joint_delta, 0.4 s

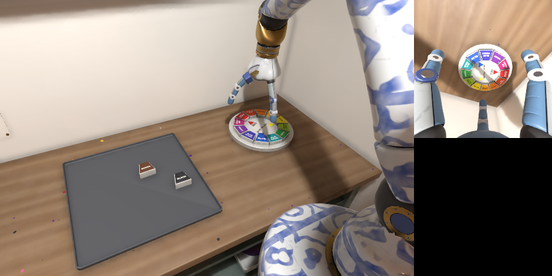R joints -5 31 -21 95 13 57 -15, 540 -85 958, 1 0 -100, 100 -8 1, 142, tips 0 -82 147, 71 41 147, -71 41 147. Torso joints 524. Base. Camera -10 376 1385, 69 -36 -63, -45 -89 3

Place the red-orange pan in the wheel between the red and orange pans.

R439389492662463448551500t500500500i500500500m500500500 B500500500
